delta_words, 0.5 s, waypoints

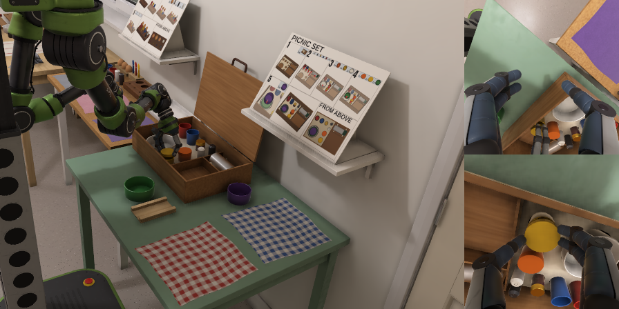R -178 938 1642, 0 100 0, -83 0 56, 48, tips 0 -33 145, 12 32 146, -12 33 147. L -412 874 1728, 0 100 0, 39 0 92, 64, tips 0 41 145, 12 -40 146, -12 -40 146. Base. Camera 1027, 4 49 87, 100 -9 0

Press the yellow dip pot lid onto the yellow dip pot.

R down 10 away 1 tipaway 0 close 14t500513498i500490498m500489498 L open 1t500500500i500500500m500499500 B500500500
